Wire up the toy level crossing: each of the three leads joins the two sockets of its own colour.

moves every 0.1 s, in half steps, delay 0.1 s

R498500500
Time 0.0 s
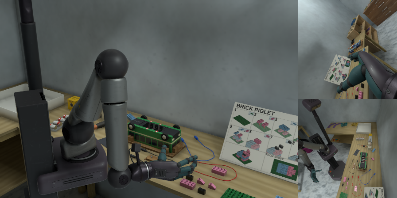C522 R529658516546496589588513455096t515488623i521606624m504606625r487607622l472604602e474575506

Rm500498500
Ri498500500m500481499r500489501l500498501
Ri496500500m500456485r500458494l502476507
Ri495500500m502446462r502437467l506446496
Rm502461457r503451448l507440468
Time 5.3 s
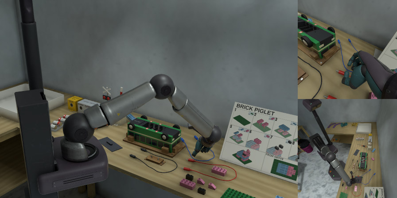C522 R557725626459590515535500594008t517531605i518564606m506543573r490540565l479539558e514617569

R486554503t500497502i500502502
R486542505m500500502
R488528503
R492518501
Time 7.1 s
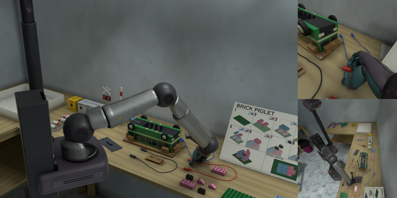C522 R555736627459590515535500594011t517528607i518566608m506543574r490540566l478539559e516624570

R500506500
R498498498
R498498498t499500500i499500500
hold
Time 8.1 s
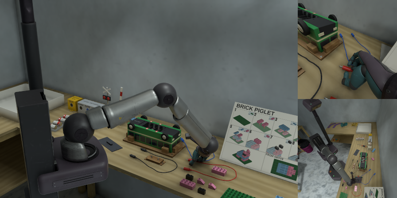C522 R555736627459590515535500594009t517530607i518564608m506543574r490540566l478539559e516624570

Ri501495500
R496500500500498500500t500502500i501495500
Ri501495500
Rt500498499i500499499
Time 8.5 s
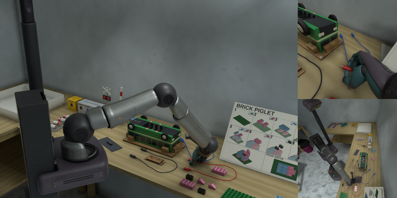C522 R555736627459590515535500594003t517533607i518560608m506543574r490540566l478539559e516625570

Rt501508495i502490494m500500498r500500499l501500499
Rt502518490i503483489m500500497r500500497l501500497
Rt503523486i504479485m500500497
Ri504479486m500500497r500500497l501500497
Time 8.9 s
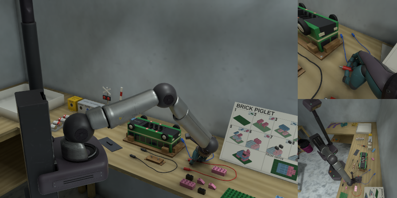C522 R555736627459590515534500594001t517534606i519557607m506543572r490540564l479539557e516625570

Rt503519489i503482489m500500497r500500497
R498500498t502514493i503485492m500500497r500500497l500500498
R498498498t501510495i502489495m500500497r500500497l500500498
R498494498t502512494i503487494m500500497r500500497l500500498
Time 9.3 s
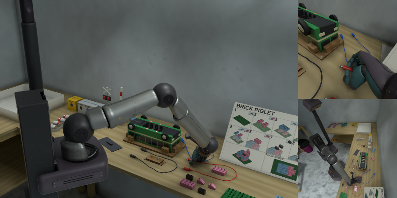C522 R555736627459590515534500594000t517535606i518557607m506543568r491540560l479539555e516625570

R498484498t502515492i503485492m500500497l500501498
R500460496t502516491i503484490m500500497r499501498l500501498
R505434494500502500500m500501498
R515406487500508500500i503484490m500501498r500501499l500501499
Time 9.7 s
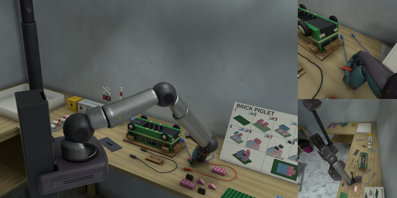C522 R555732627459590515534500594001t517535606i519557608m506544564r490540557l479540552e515621570

R528386481500514500500t502512494i502487493r500501499l500501499
R543376472500520500500i501488493m500501499
R554372465500526500500r500502499l500501499e468422481
R562372460500530502500t501512494e468428481
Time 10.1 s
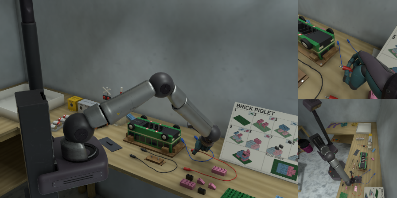C522 R559716624460590518541500591002t517534607i523556608m506545562r490541556l478541551e511608566

R564370458502534502500e468434481
R560372459502534504500t504512493i494491494
R552376463503534506500
R531380469505534507500
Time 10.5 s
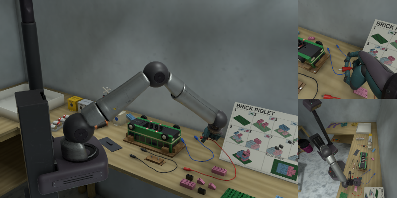C522 R570694618463589526559500581002t516534607i519557608m506545562r490543556l478542550e506598563

R510382477505534507500
R487386485505534507500
R471388491505534507500
R456392498505534507500
